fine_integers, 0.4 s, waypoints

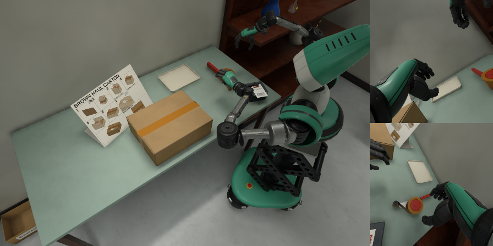R 500 -278 298, 1 0 -100, 97 26 1, 62, tips 15 8 124, 21 85 125, 4 85 125, -12 86 122, -27 88 109. L 519 -47 208, 69 -30 -66, -61 27 -75, 35, tips 15 -22 124, 21 -72 125, 4 -72 125, -12 -73 122, -28 -75 109. Base. Camera 181 938 1104, 31 -51 -80, -85 -53 1
49955,-27775,29788,19105,24873,156,6238,1501,779,12411,2064,8508,12549,359,8525,12502,-1247,8614,12163,-2734,8848,10922,51891,-4660,20752,-13741,21051,-9493,3506,1519,-2162,12416,2099,-7164,12513,417,-7172,12481,-1229,-7268,12168,-2791,-7454,10949,0,0,0

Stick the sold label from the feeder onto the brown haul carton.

49783,-27668,29876,19089,24846,181,6257,1507,773,12412,2059,8526,12549,363,8543,12505,-1244,8631,12164,-2728,8843,10924,51663,-4565,20845,-13730,21026,-9497,3493,1542,-2169,12474,2050,-7224,12525,415,-7095,12480,-1233,-7278,12170,-2782,-7500,10950,-10219,2688,-1531
